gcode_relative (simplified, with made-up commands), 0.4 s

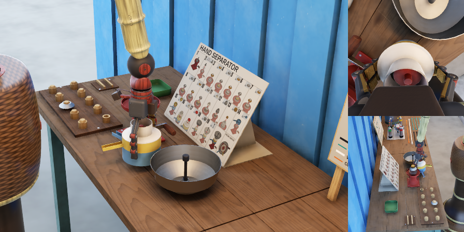R 500 -75 54, -1 0 -100, -67 -74 1, 121. Camera -122 -1538 956, 40 80 -45, 90 -44 1

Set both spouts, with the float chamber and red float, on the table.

G91 G1 X-1.1 Y0.2 Z-24.4 A0.0 B0.1 C-0.3 S111.8
